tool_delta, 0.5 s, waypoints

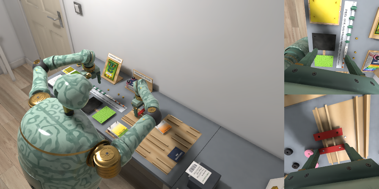R -6 1076 1035, 0 100 -1, -66 0 -75, 80. L -311 936 1132, 0 100 1, 77 -1 64, 88. Base. Camera 1096, 0 67 74, 100 0 0

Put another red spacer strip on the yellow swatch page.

R500503463500500500495 L499500500500499500500 B500500500
